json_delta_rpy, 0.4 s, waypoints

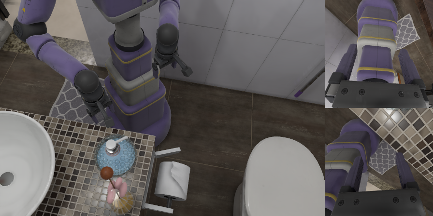R 248 -249 457, 13 2 -99, 7 -100 -1, 53. L 227 11 483, 0 0 -100, 0 -100 0, 68. Camera 632 -315 1228, -34 28 -90, 57 82 4

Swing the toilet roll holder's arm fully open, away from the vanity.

{"right": {"position": {"x": 20.0, "y": -40.4, "z": -10.6}, "rotation": {"roll": 1.4, "pitch": -14.2, "yaw": 7.7}, "grip": 0.64}, "left": {"position": {"x": 0.1, "y": 0.0, "z": -0.3}, "rotation": {"roll": -0.1, "pitch": -0.1, "yaw": 0.0}}}
